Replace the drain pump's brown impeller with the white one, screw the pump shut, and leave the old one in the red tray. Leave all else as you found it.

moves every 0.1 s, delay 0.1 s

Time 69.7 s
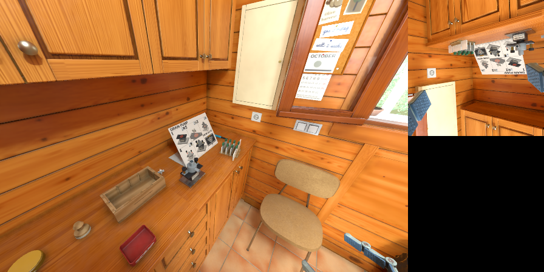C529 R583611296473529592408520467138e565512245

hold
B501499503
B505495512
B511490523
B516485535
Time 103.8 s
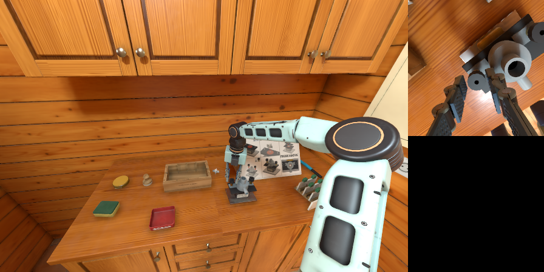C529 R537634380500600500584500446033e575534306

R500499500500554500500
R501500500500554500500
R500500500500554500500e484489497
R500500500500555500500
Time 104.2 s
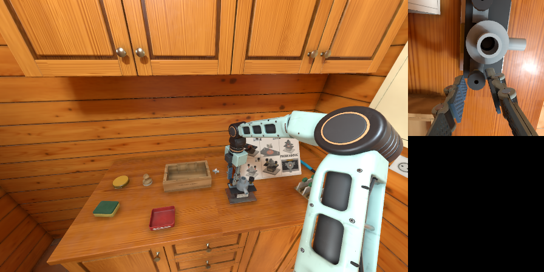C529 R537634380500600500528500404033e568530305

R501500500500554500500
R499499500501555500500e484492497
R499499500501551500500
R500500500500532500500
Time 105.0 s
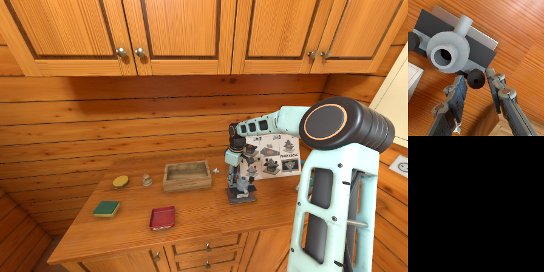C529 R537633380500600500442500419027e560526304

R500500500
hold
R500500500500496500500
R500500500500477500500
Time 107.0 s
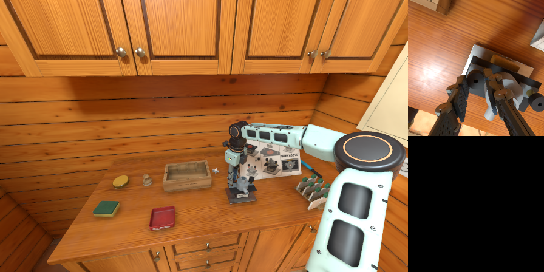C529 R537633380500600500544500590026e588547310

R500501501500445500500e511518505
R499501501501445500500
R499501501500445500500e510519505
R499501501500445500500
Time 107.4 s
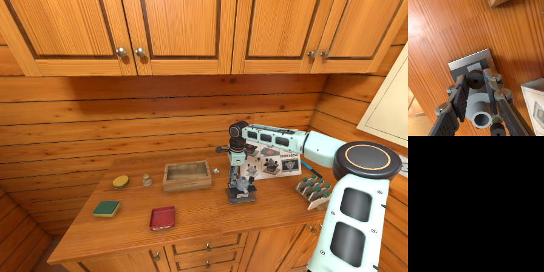C529 R537633380500600500474500597026e592555312

R500501500500445501500e509518504
R500501500500445500500
R500501500500445500500e506517504
R499501500500446500500
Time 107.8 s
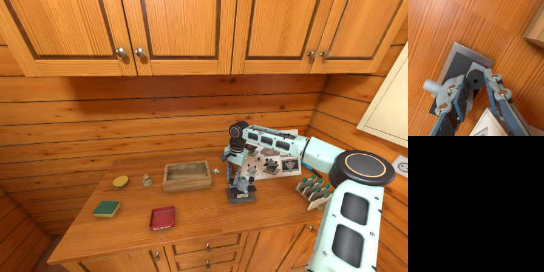C529 R538633380500600500411500546026e595562314

R500501500500449500500e505515504
R500500500500468500500
R500498500500488500500
hold
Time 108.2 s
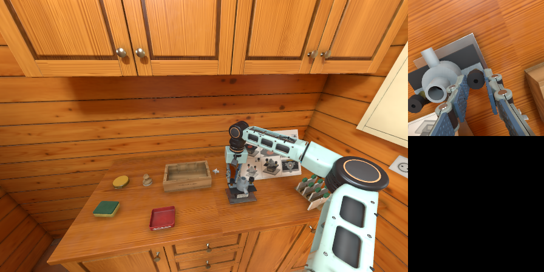C529 R537633380500600500400500499026e596566315

R500498500
hold
hold
R500494499
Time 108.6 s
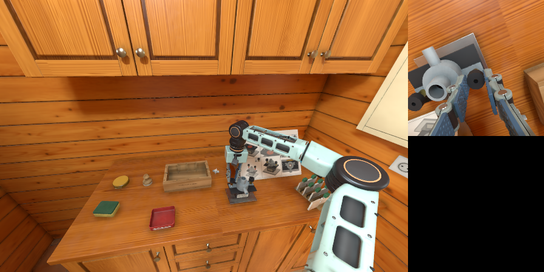C529 R538632380500600500400500499026e596566314

R499490496500503500500
R498492488500515500500
R498498480500528500500
R498503475500539501500e507486483
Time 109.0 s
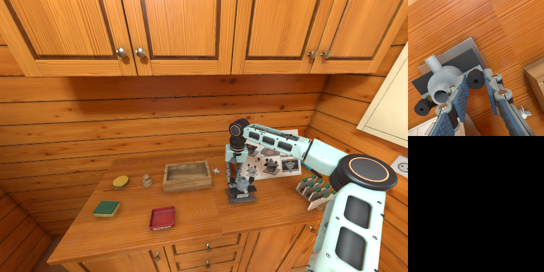C529 R537630374500600501404500528026e597561311

R497506474500547501500e506485482
R497508474499550501500e503483483
R496509475499550501500e500481484
R497512476499550500500e499480484
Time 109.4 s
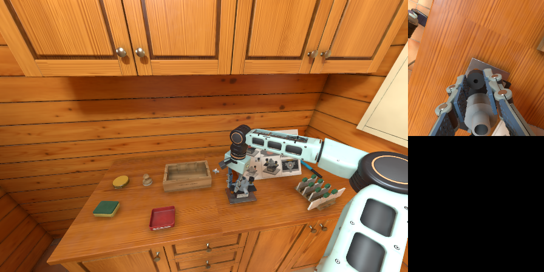C529 R535634363500600501448499586026e599553303

R497514477499550500500e496480485
R498516480499550501500e495481487
R498518482500550501500e493482489
R498521484500550501500e490483492
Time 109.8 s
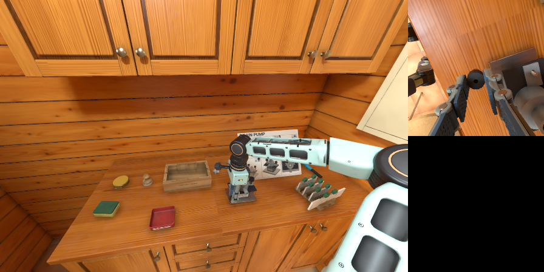C529 R534641355500600500520500598026e596545297

R498523487499549500500e488485497
R499523492499542500500e488489502
R500523496500533500500e491494504
R500518498500520501500
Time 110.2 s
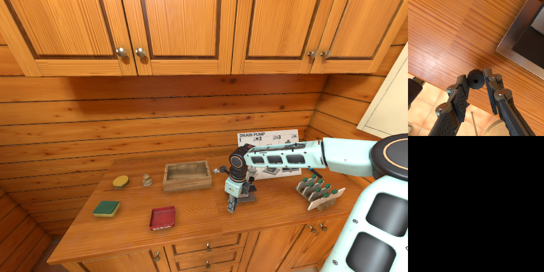C529 R534651351499600500570501571026e591540298

R500511499
R500505500
hold
hold
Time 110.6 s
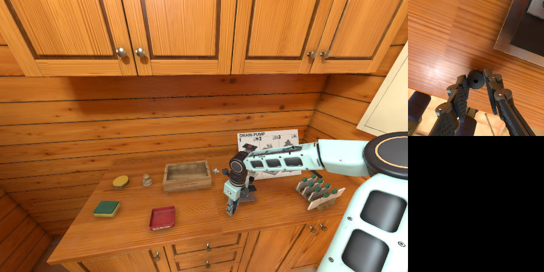C529 R534653351499600500572501569026e591540299

R500503500500500500514
R500503500500500500510
hold
hold
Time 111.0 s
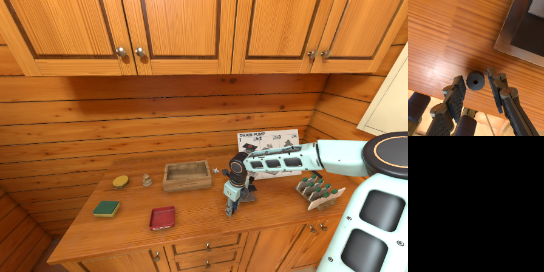C529 R534653351499600500572501569036e591540299

R500491500500503500500
R501477501500509500500
R503468503500520500500
R506468506500536500500e487477483
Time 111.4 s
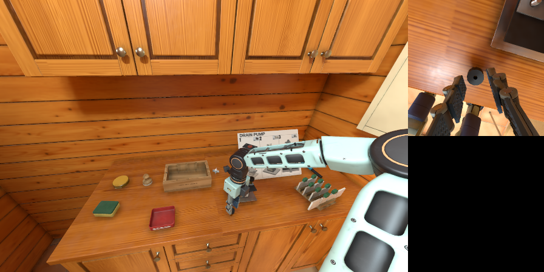C529 R535643352499600500586501551036e589535294

R509472509500546500504e484478485
R511475512499549500500e481480487
R513477513499550500500e480482490
R514478516500550500500e481484493
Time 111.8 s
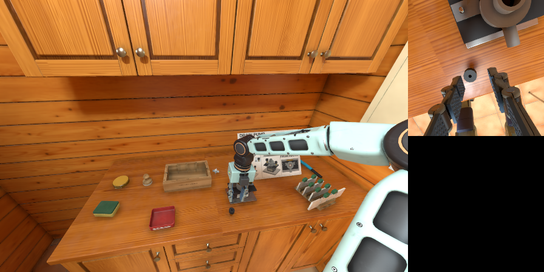C529 R539634357499600500599501489040e581526288

R516480517500549500500e482487496
R517483518500549500500e483491499
R518485519500550500500e485493502
R519486520500550500500e487496505
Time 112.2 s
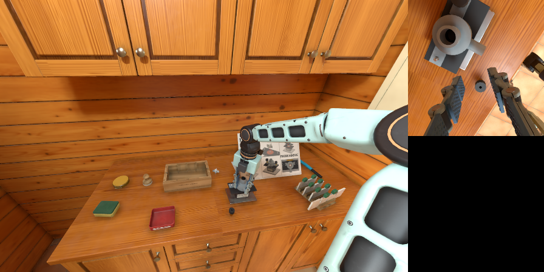C529 R547625365499600500558501419040e574522288

R519489521500549500500e489498508
R520491521500549500500e491500510
R520492522500550500500e493502511
R520494521500549500500e494505513
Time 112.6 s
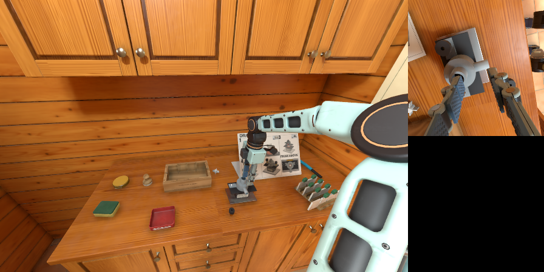C529 R555622374499600500497500400040e570522292

R520498521500548500500e495506514
R521502522500548500500e497508516
R518508519500540500500e499509516
R512516513500525499500e501509513
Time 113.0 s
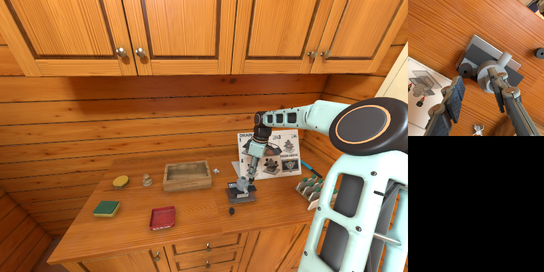C529 R563622383498600500435499424040e569526299

R506516507501512499500
R502509503501504499500
R501502500
hold
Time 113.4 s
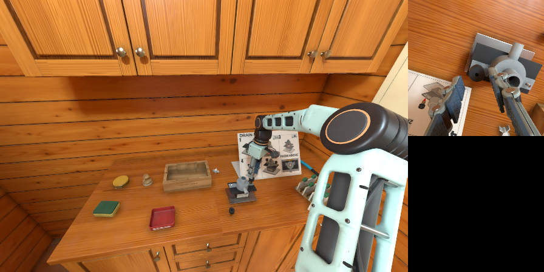C529 R565627384499600500426500432040e569528301

hold
R499507500500500500493
R498515500
R499517500
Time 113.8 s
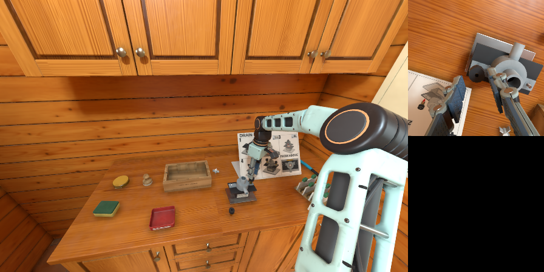C529 R564631384499600500427500432033e570528302

R500513500
R500507500
R499503500
hold
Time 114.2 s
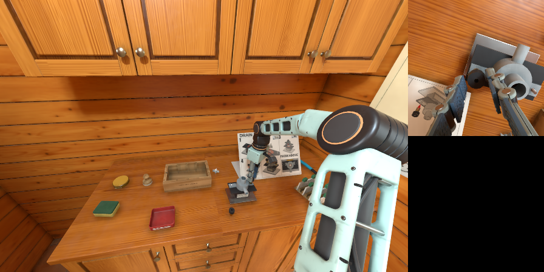C529 R564634384500600500427500432033e570529303

R500500500501500500467
hold
R500500500500500500500
hold
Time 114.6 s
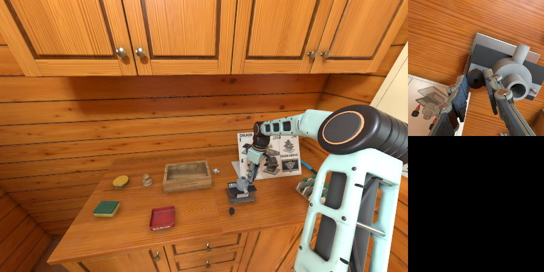C529 R564634384500600501426500432025e570529303

R500500500500496500500
R500500500500477500500
R500500500500457500500e514506499
R500500500500447499500
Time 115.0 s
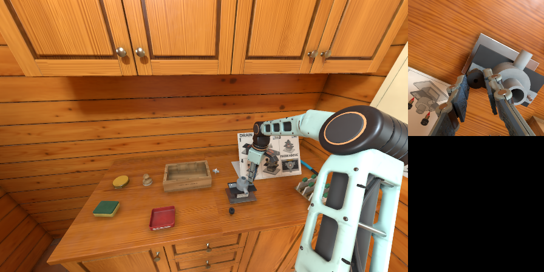C529 R564634384500600501461500408025e573530303

R500500500500446499500e517509499
R500500500500445500500
R500500501500446500500
R500500501500445500500e518512500
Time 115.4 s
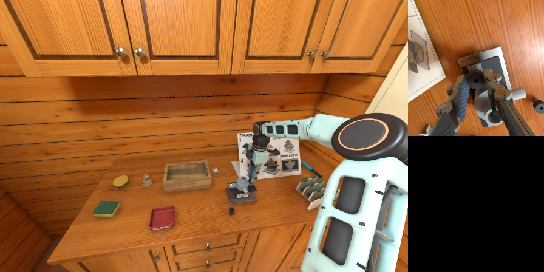C529 R564634384500600501542501409025e579534302

R500500501500445500500
R500500501500445500500
R500500501500445500500e516514501
R500500501500445499500
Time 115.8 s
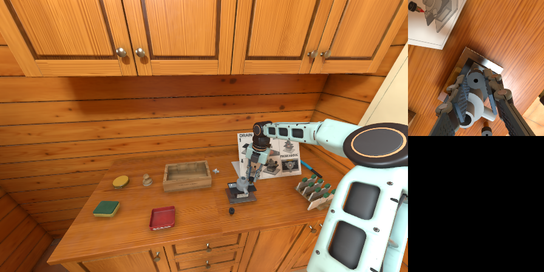C529 R564634384499600501595501469025e587539302

R500500501500446499500e515516502
R499500501500446499500
R499500501500445500500
R499500501500445500500e513516502
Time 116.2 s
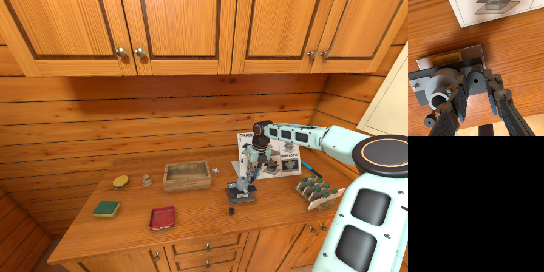C529 R564633384500600500588500548025e593545302

R499500501500445500500
R499500501500445500500e512516502
R499500501501445500500
R499500501501444500500e510515501
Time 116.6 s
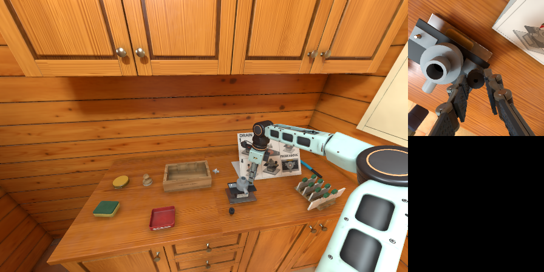C529 R565634384500600500534500594025e598552303

R498500501501445500500
R498500500501445500500e509517502
R498500500500445500500
R498500500500445500500e508515502
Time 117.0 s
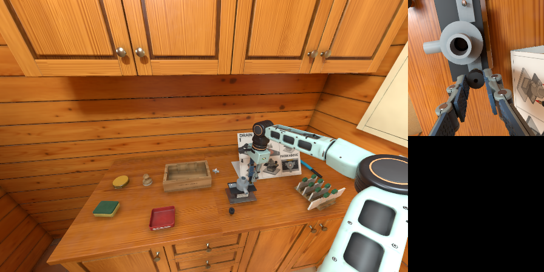C529 R564633384500600500454500589025e601558304

R498500500500445500500
R499500500500445500500e506515502
R499500500500449500515
R499500500500468500508
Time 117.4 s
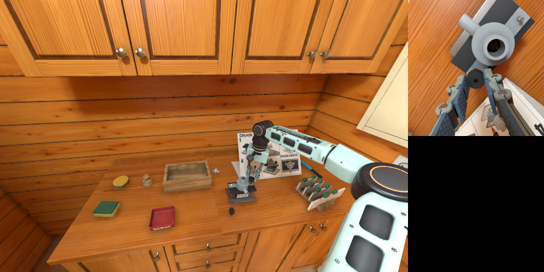C529 R564633385500600501403500524029e604564305

R499501500500488500500
R499501500
hold
hold
hold
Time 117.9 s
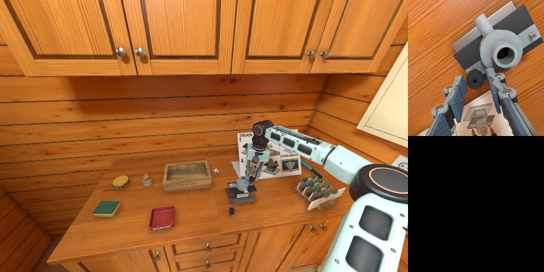C529 R564633385500600501402500519033e604565305

R500500500500523500500e499496499
R500500500500546500500
R500500499500554500500e496488497
R500500500500555501500
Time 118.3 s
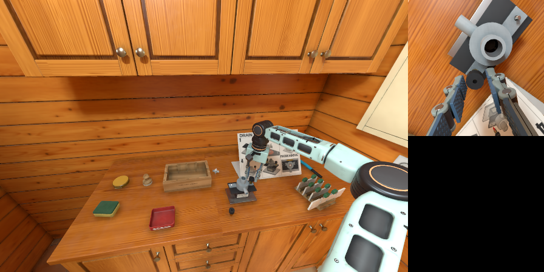C529 R564633385500600501426500567033e602561305

R501500500500554501500
R501500500500555500500e493486498
R500500500500555500500
R500500500500556501500e492486498
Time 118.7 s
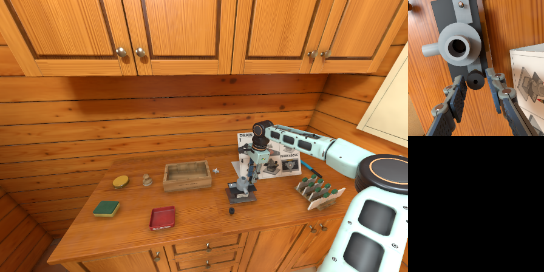C529 R564634384500600500498500600033e599555304

R500500500500555501500
R500500500500554500500e491486499
R500500500500555500500
R499501500500555501500
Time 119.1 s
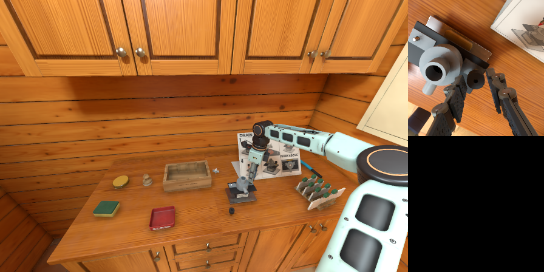C529 R564634384500600501579500561033e595549303

R500501500500554501500e489487499
R500501501500555500500
R500501501500555500500e487487500
R500501501500555500500
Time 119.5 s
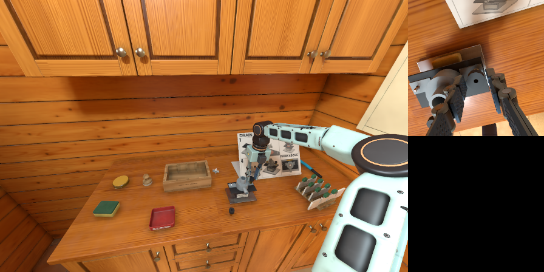C529 R564634385500600501600500495033e590542303

R500501501500555500500e486487500
R500501501500555500500
R500500500500554501500
R500499500500555501500e485488499
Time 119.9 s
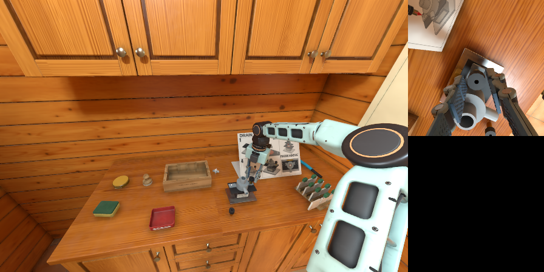C529 R564634385499600500556501417033e583537303

R500500500500555500500
R500500500500555500500e485490500
R500499500500555500500
R500500499500555500500
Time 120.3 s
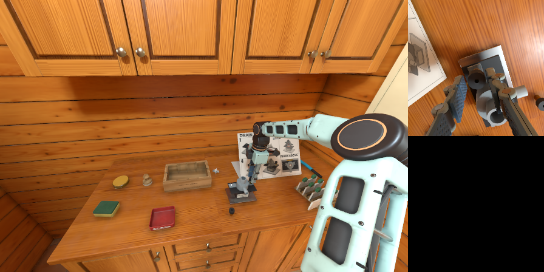C529 R564634384500600500477500403033e576532303

R500500500500554500500e486492501
R500500500500551500500
R500501501500531500500
R499501501501511500500
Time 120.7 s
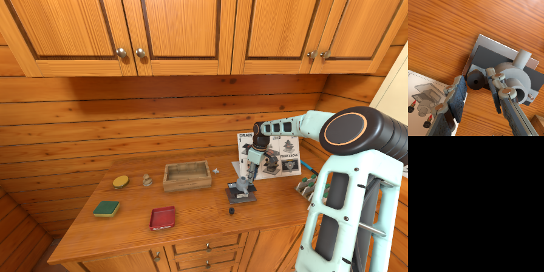C529 R564634385500600500427500432033e571530304

hold
R500501500500500500466
hold
hold
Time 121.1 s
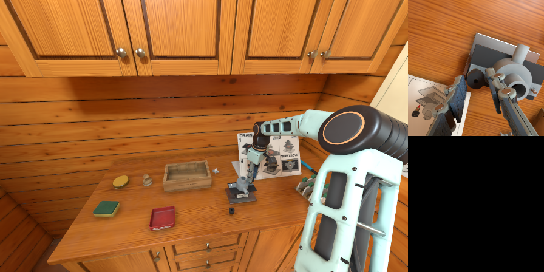C529 R564634384499600501426500433026e570529303

hold
hold
hold
R500501500500496500500
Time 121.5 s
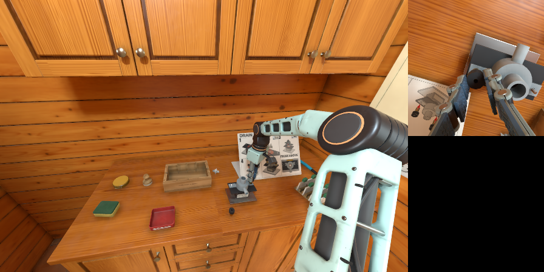C529 R564634385500600501427500432025e570529303

R500501500500477500500
R500501500500457499500e514507498
R501501500500447499500
R501501500500444500500
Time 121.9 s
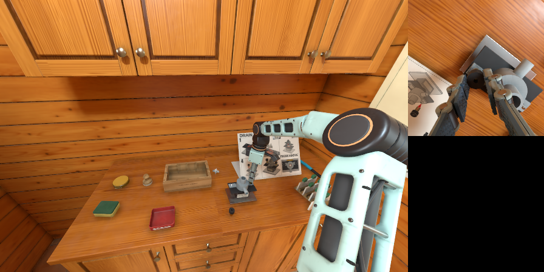C529 R564634384500600500480500402025e575531303

R501501500500444500500e518510498
R501501500500444500500
R501501501500446500500
R501500501500445500500e518513500
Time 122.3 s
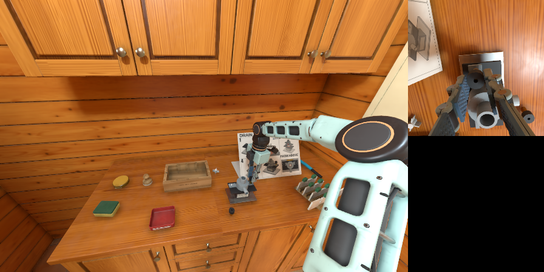C529 R564634384500600501559501419025e581535302

R501500501500445500500
R501500501500445500500e517514500
R500500501500444499500
R500500501500445499500e515515501
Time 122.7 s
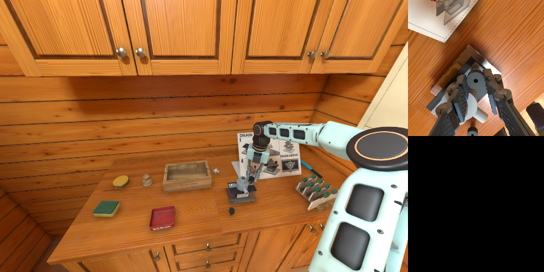C529 R564634384500600500599500488025e588541302

R500500501500445499500
R500500501500445500500
R500500501501445500500e514516501
R500500501501445500500
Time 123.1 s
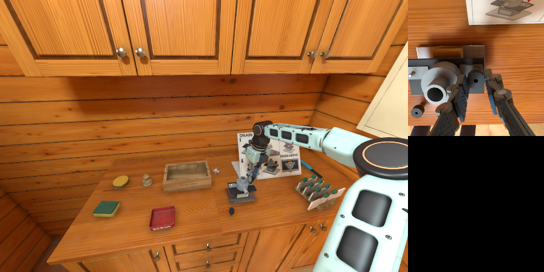C529 R565634384500600500576500565025e594548303

R500500501501445500500e512517502
R499500501501446500500
R499500501501446500500e510515502
R499500500501445500500
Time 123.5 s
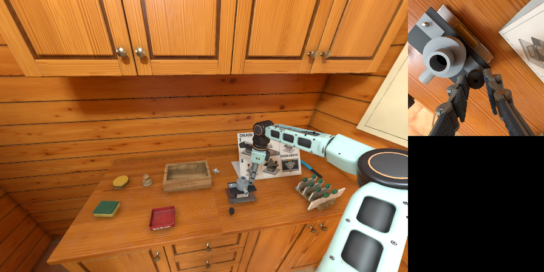C529 R565634384500600500515500599025e599554304

R499500500501445500500e509516501
R499500500501445500500
R499500500501446500500e508515501
R499500500500446500500
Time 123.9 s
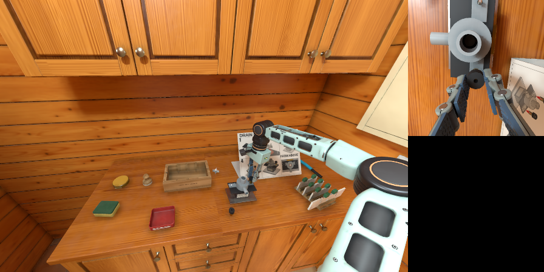C529 R565633384500600500430500571025e602561304

R499500500500445500500e506514502
R500500499500449500515
R500500499500467500508
hold
